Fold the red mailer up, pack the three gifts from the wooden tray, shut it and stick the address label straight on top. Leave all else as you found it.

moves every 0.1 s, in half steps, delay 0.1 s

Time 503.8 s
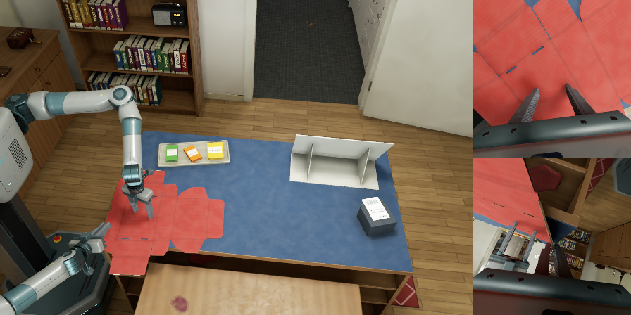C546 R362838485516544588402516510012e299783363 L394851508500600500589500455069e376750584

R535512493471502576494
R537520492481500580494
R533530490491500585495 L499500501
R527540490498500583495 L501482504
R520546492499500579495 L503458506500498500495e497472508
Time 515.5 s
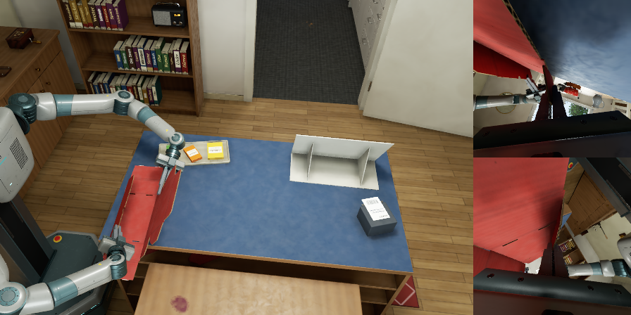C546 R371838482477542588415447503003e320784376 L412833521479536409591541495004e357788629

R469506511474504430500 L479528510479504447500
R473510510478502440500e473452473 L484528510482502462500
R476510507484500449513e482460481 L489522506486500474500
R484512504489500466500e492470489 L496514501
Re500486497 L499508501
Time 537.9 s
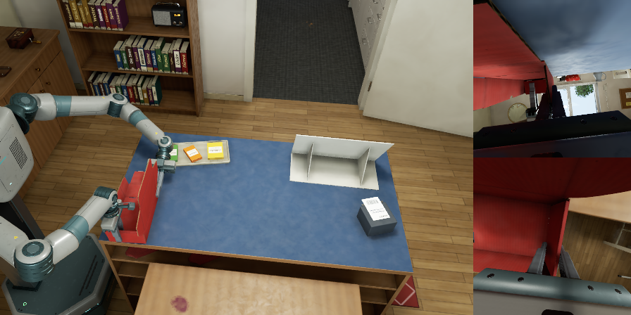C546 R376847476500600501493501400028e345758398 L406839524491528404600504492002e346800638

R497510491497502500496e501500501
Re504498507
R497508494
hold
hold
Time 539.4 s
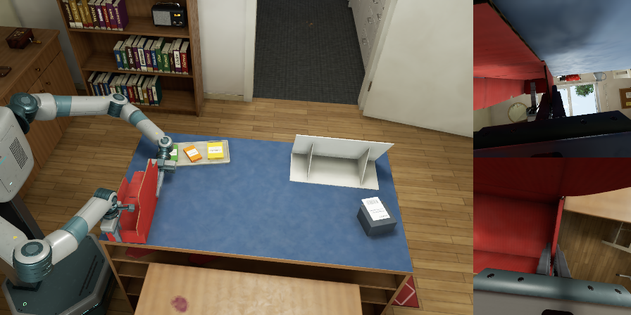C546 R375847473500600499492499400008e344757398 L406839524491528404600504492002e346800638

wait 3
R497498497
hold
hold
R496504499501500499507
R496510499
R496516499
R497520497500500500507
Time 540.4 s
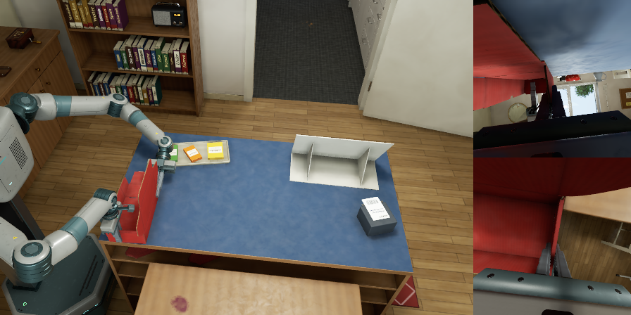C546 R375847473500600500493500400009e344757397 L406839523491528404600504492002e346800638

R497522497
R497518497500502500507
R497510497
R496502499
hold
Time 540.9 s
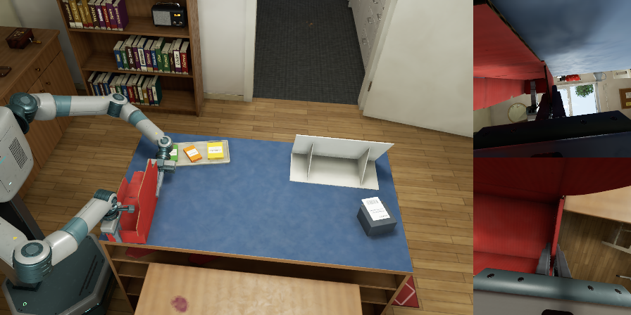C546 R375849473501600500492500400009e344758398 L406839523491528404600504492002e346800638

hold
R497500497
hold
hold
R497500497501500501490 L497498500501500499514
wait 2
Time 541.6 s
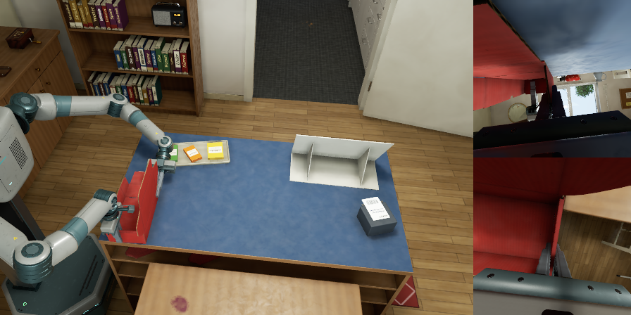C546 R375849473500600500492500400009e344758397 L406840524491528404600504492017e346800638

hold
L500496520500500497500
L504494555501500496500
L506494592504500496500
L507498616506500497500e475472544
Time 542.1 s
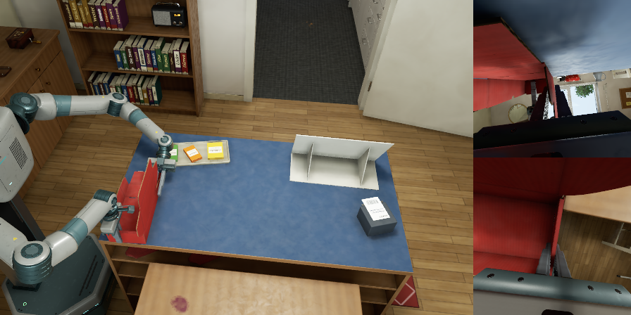C546 R375849473500600500492500400008e344758397 L407839529492529405600502492016e343798642

L508502623507500499500
L511504620508500500500
L522502591
L538500547
L538504488
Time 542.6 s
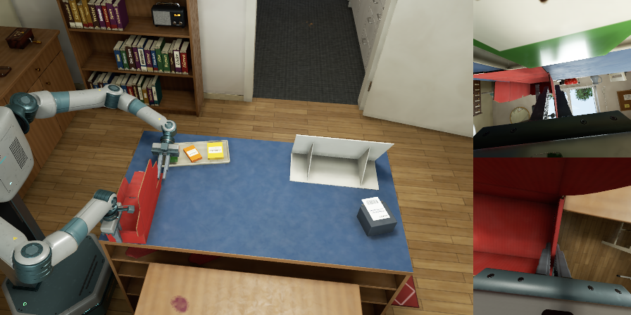C546 R375849473500600500492500400008e344758397 L410840552492533406600502493016e339794648

L521510427501500501500
L491512411503500503509
L463506436
L451502467501500501532
R497500500 L452502474
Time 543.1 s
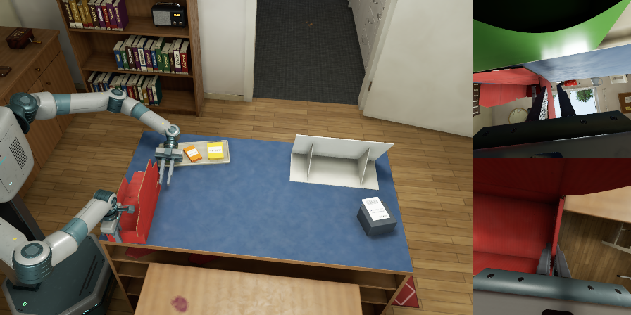C546 R375849473500600500493500400008e344758397 L411842542492534406600503492040e343796644

L459504459500500500510
L465508436e510508487
L475508421500500500495e520508475
L490504415
L502500422500500500485
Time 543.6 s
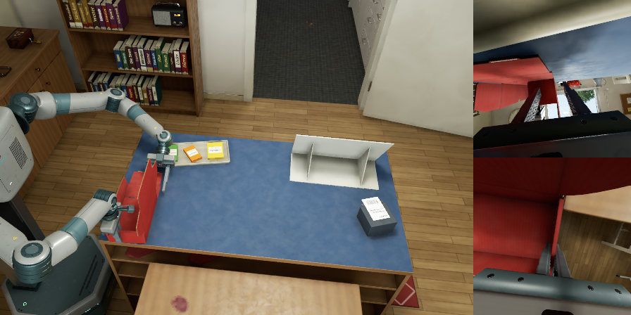C546 R375849473500600500493500400008e344758397 L404843532492534406600504493055e343797643

L509498438
L509498458500500500485
hold
L499496493501500499475
hold
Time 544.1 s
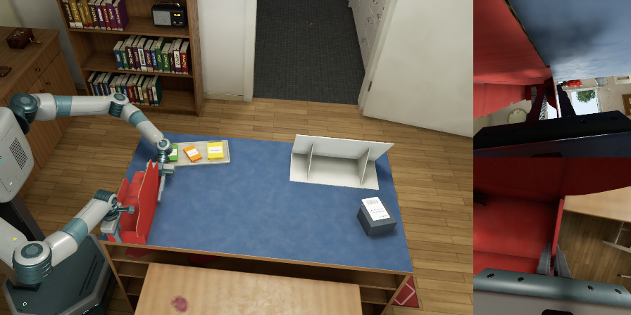C546 R375849473500600500491500400008e344758397 L405843520491534406600504492025e348798636

hold
hold
L499498499499498499511
hold
hold
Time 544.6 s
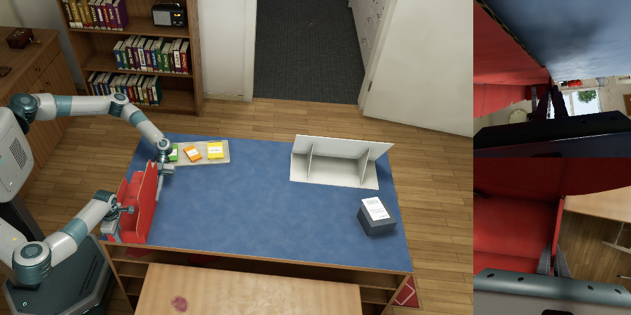C546 R375849473500600500492500400008e344758397 L405843520491534406600504491018e348798636

hold
L496498507500498500522
L490498521
L487496547
L491492579
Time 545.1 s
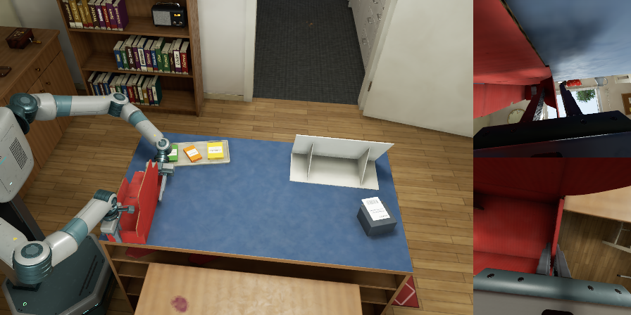C546 R375849473500600500492500400008e344758397 L405843521492534406600503492040e347798638

L493488602
L499482613
L483482614500502497497e458474555
L459486615500502494500
L421490599500502489485
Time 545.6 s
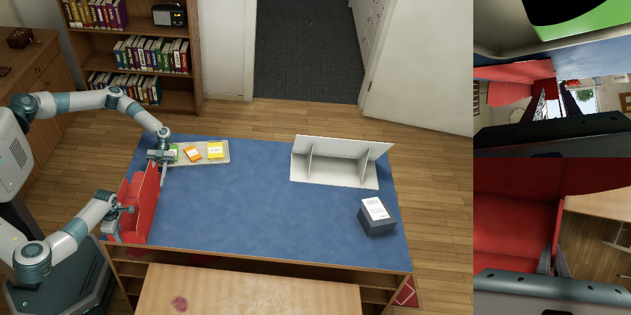C546 R375849473500600500492500400008e344758397 L404841542492534406600503493037e339795649

L390494574499500487500
L368496542499500487494
L360496522499500487500
L359498504499502487500e413468557
L360502486499502487500e425470546
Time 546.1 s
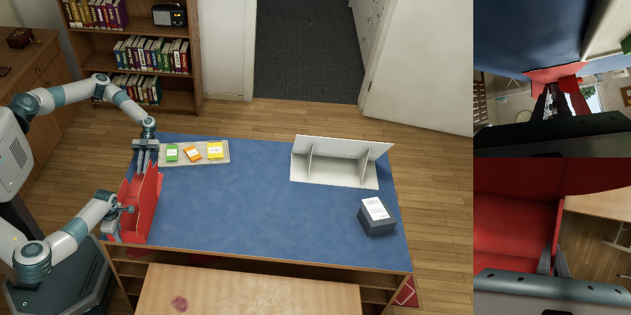C546 R375849473500600500492500400008e344758397 L379840558496535406600493493016e314787669

L387504479497502489500e447480529
L431502484
L472500491
hold
hold
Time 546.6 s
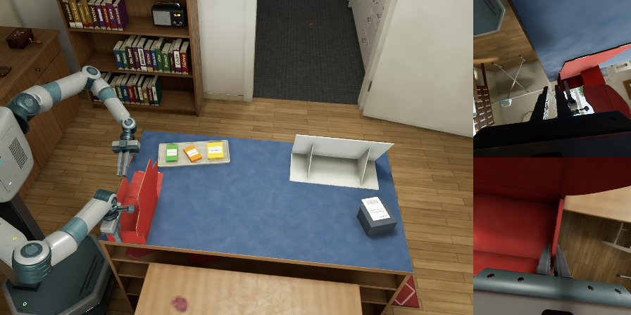C546 R375849473500600500492500400008e344759397 L361841555498534406599487493016e307784673

hold
hold
hold
L497498497
L499498496
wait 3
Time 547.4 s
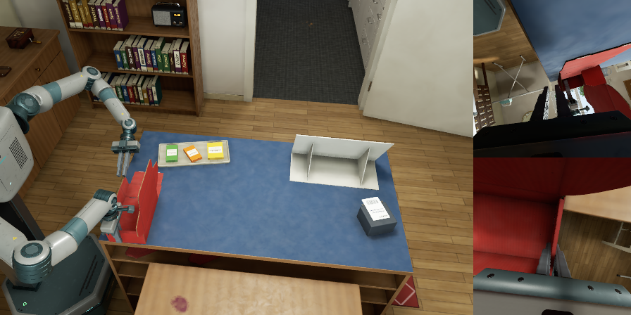C546 R375849473500600500492500400008e344758397 L361841555497534406599487492016e307784673

L499504459501500501500
L504510426501500504509
L521506427
L539500454501500501525
L541498468
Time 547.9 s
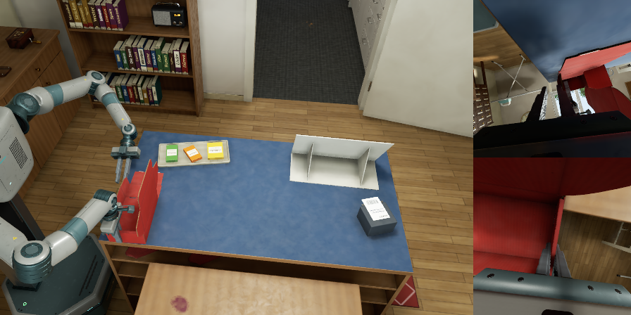C546 R375849473500600500492500400008e344758397 L363842545496534406599489492040e313789669

L533500462500500500510
L523504441
L516506425500498500495
L501504415e554520458
L487502418501500499485
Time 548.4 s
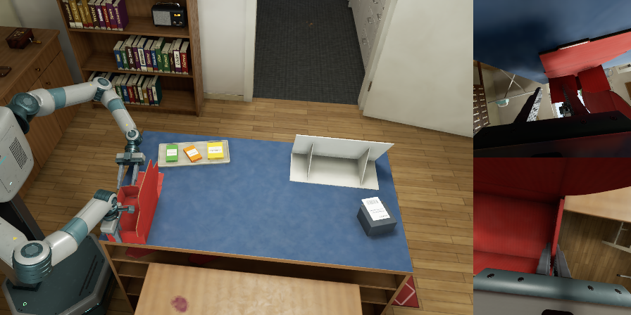C546 R375849473500600500492500400008e344758397 L370843533497534406599489493055e323794661

L480500433
L478500452500500500485
L486498472500500500500
hold
hold
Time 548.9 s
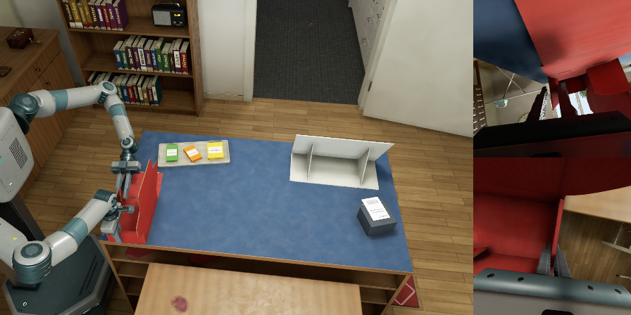C546 R375849473500600500493500400008e344758397 L367843523497534406599489492025e328795657

hold
L499498499500500500475
hold
hold
hold
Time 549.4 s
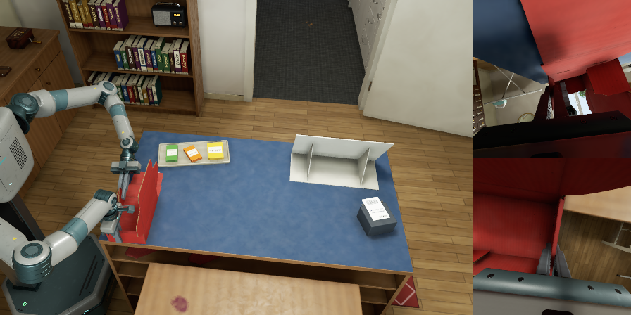C546 R375849473500600500492500400008e344758397 L367843523497534406599489493007e329795657

R497500500500500500510
R497500500500500500506 L499500499501502507500
L501498499503502514500
L504500499503502520500
L504500499503502523500
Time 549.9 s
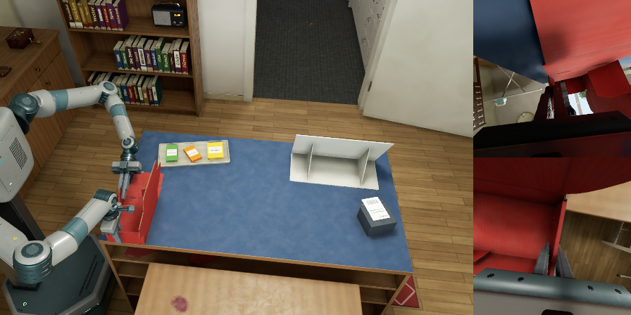C546 R375849473500600500492500400015e344759397 L368843523495534406600495493007e330795656

L501500499503500517500
L499500499501500510500
L499500499
hold
hold
R499498499500500500493
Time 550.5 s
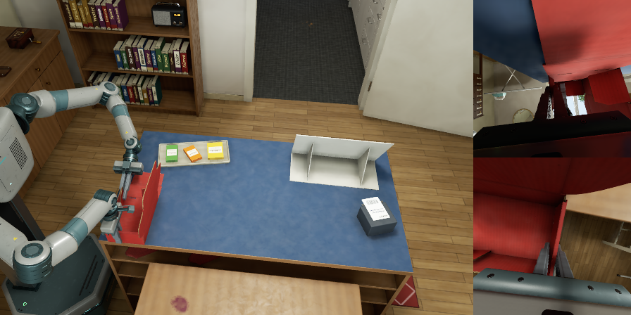C546 R375849473500600500492500400015e344759397 L368843523492534406600503493007e331795655

R499498499500500500493
R499498499500500500493
hold
hold
hold
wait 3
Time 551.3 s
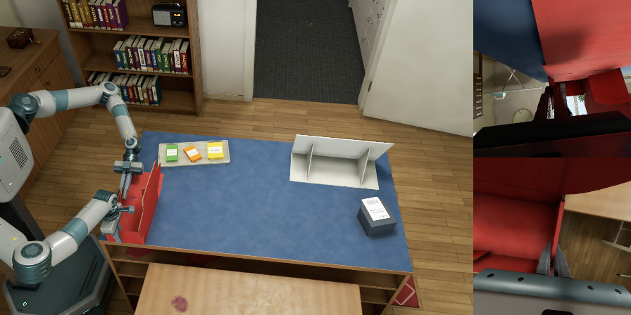C546 R375849473500600500491500400009e344759397 L368843523492534406600503493007e331795655

hold
hold
hold
hold
hold
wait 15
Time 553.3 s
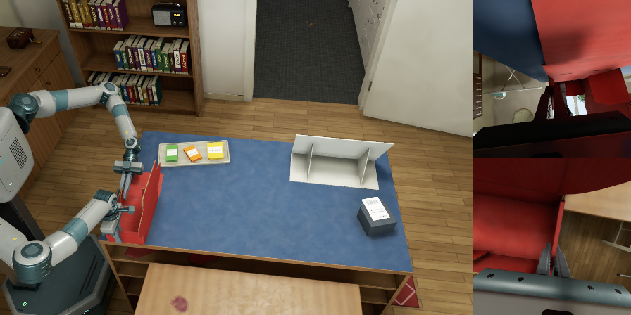C546 R375849473500600500491500400009e344759397 L368843523492534406600503493007e331795655

hold
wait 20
L497498497500502500511
hold
hold
L499498499501500499500
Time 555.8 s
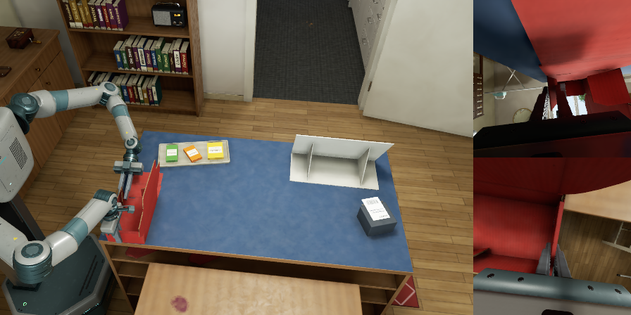C546 R375849473500600500492500400009e344759397 L368843523491534406600503492018e331795655

L499498501501500499522
L504498513500500494500
L511496531500500492500
L513494562
L515490589
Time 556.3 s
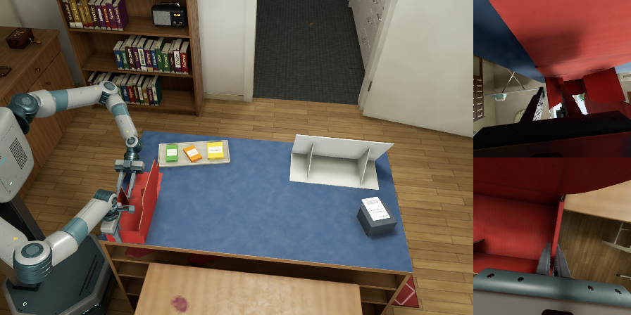C546 R375849473500600500492500400009e344759397 L370843527493535406600500492040e329794658

L516486608e451472545
L514480606499500499500e456468540
L509484575
hold
L500496508
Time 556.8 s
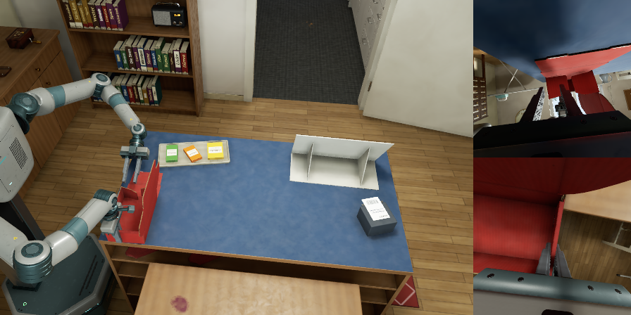C546 R375849473500600500492500400009e344759397 L373840546493534406600499492040e320789665

hold
hold
hold
L507494533510508465500
L518492564522516431477
L524488591529522404500
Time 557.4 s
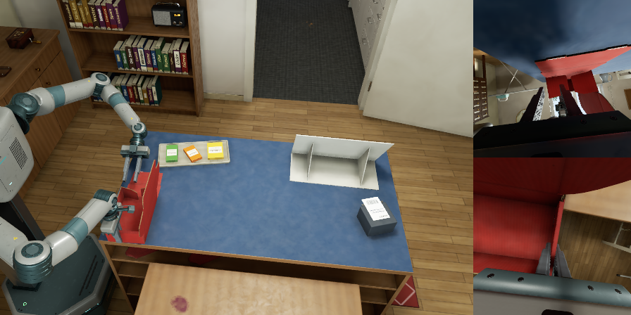C546 R375849473500600500492500400009e344759397 L374840549495537407599489490040e318786668

L524488594532524399462
L527490596532524396500
L530492594532524396500
R499496499508500500500 L537506587532524396500
R499492496516500499500 L544522574531524400500
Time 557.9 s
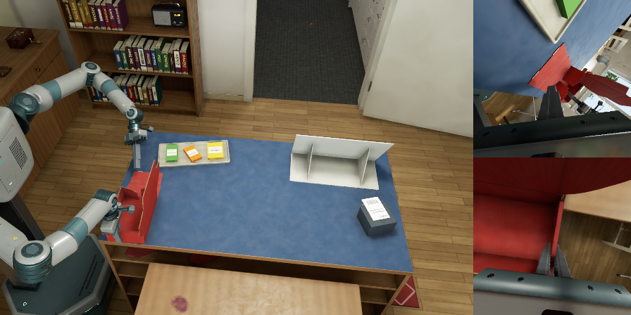C546 R375849473500600500492500400009e344759397 L380838569516554417562430466000e304776676

R499492496521500499500 L548538546525518423500
R499494496521500499500 L542544520518512449500e506520494
R497498497516500499500 L528534503509504475500e516520490
hold
L503504500501500496500
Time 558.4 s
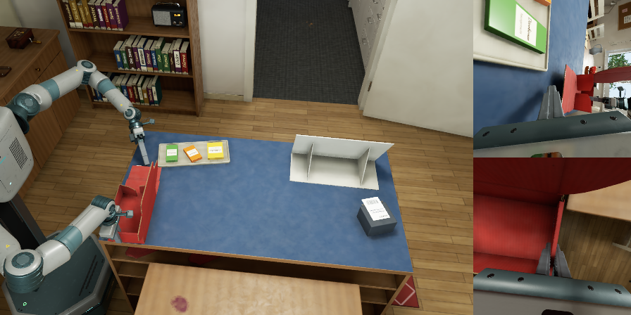C546 R375848473500599512492512401009e338761390 L389846577532554423522416450000e303778676

R499496499501500499500 L497500500
R499496499
hold
L497498480
L496500450
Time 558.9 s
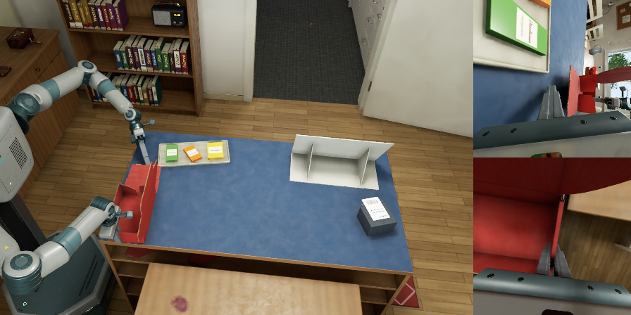C546 R375848473501599513492513401009e338761390 L389846577533554423521416450000e303778676

R499498499501500499500 L494502428
L494502425
R499498499499500499500 L494494436
R497498500492500500500 L493476453
R497500503484500501500 L492456463500506500500
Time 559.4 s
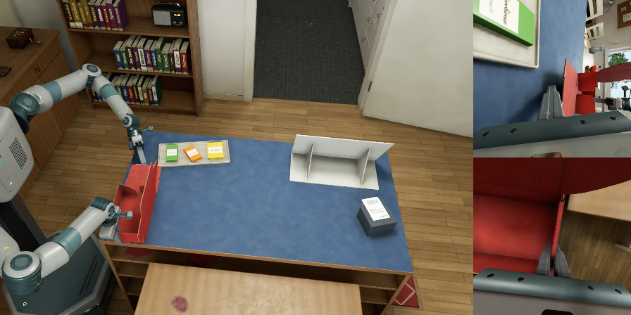C546 R375848473501599512492512401009e339761391 L389847564533554423521416450000e310781673

R497502503482500501500 L489442466500514500500
R499502501483500500500 L483438463500524500517
R499502499489500500500 L478444457500530500500e531498486
R497502497492500500500 L472456452500532500533
L471470444500532500500
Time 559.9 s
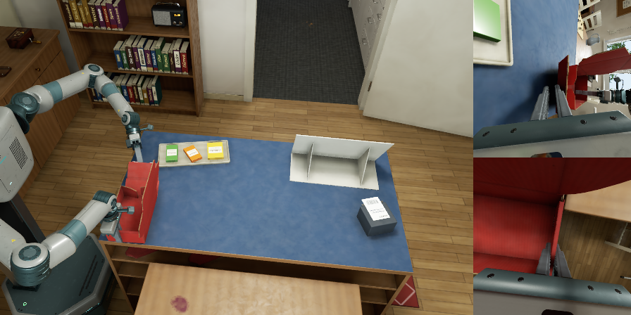C546 R375848473500600502492502400009e343759396 L386836556522555419514416447032e315780671

L471482442500532500516
L472494437499532501500
L478502435499532501507
L482510430500534500500
L488506425501528499500
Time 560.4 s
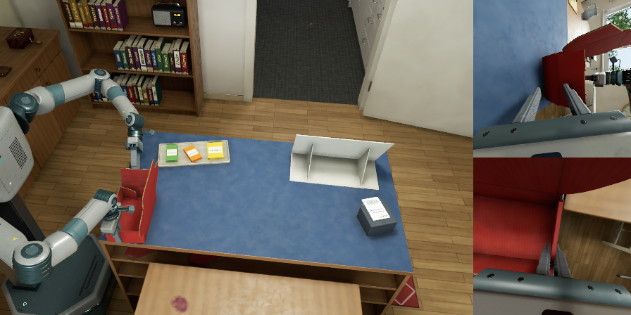C546 R375849473500600500493500400009e344759397 L381833545504554416503416446059e323784665

L490496418507516499500e570512446
L490492424521506499500e576486446
L489496440542502498500e590452440
L491504459561502496500e601440426
L496512476571500495500e607432412
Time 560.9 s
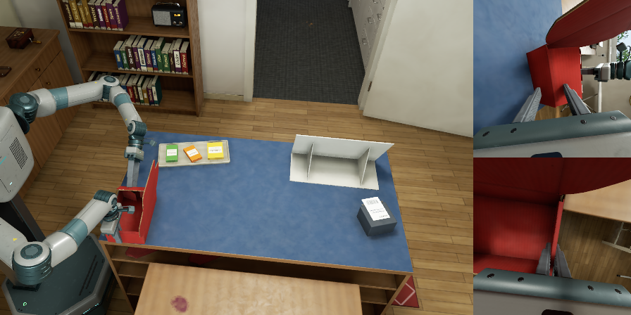C546 R375849473500600500492500400009e344759397 L379834529494566425496425434059e342782651

L500516486574500492496
L503518494574498492500
L501514499561498494500
L501508501538498496500
hold
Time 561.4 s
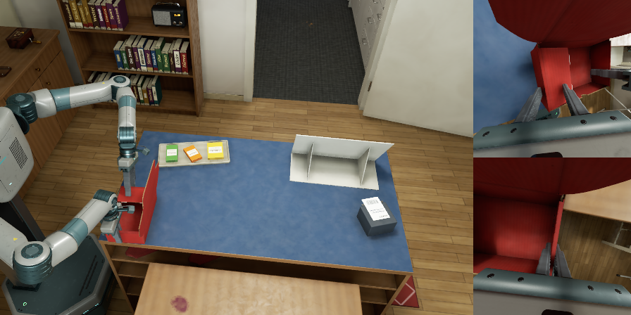C546 R375849473500600500492500400009e344759397 L379837527497594465493465407055e360771632

L499502504
hold
hold
hold
hold
L497510503520500500500
